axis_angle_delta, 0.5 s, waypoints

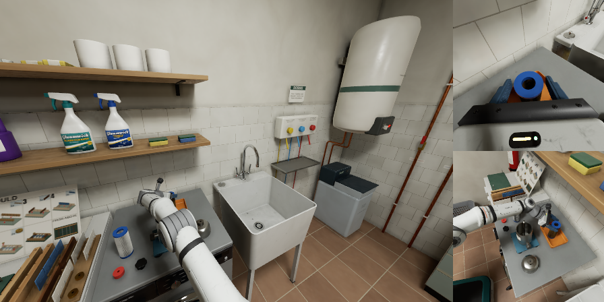R 886 278 138, 77 -35 -53, -41 -91 0, 72. Camera 14 127 721, 91 -23 -33, -25 -97 0

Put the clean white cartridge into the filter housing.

position: -2.4 1.2 2.7; rotation: 0.02 0.12 0.99 0.7; gripper: 7.8
